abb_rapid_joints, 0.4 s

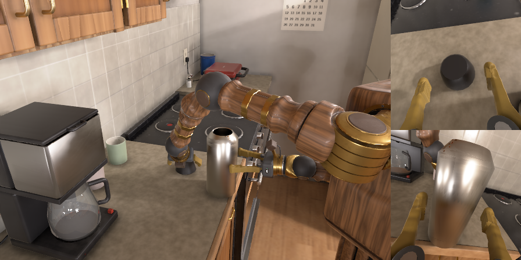R joints 21 -1 120 95 -31 29 46, 462 191 134, 74 66 -8, 67 -75 0, 100. L joints 103 21 5 68 80 -26 53, 657 297 54, 59 -39 -71, -55 -84 1, 100. Torso joints 570. Camera -250 702 657, 81 -40 -43, -45 -89 -1
T_ROB_R: MoveAbsJ [20.8,-1.1,119.9,94.9,-31.3,29.3,46.5], vmax, fine, tool0;
T_ROB_R: g_MoveTo 100.0;
T_ROB_L: MoveAbsJ [103.2,21.0,5.2,68.4,80.2,-26.4,52.9], vmax, fine, tool0;
T_ROB_L: g_MoveTo 100.0;
Set_torso [570.0];

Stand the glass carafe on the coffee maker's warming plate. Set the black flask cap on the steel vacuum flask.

T_ROB_R: MoveAbsJ [23.9,-5.7,121.0,86.4,-32.3,26.3,48.1], vmax, fine, tool0;
T_ROB_L: MoveAbsJ [96.1,16.8,4.9,58.0,78.4,-27.8,59.7], vmax, fine, tool0;
